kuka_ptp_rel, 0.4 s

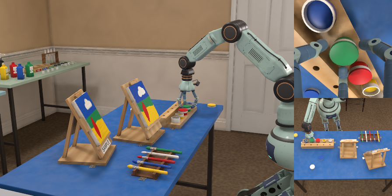R joints 35 34 86 8 52 -144, 440 -323 56, 0 -1 -100, -26 97 -1, 60, tips 0 -37 146, 33 19 146, -33 19 146. Torso joints 177. Base. Camera 427 1634 608, 12 -96 -25, -99 -12 -1

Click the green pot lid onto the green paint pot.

PTP_REL {A1 -0.05, A2 -1.45, A3 -0.04, A4 -0.17, A5 1.46, A6 0.31}
GRIP(62.6)
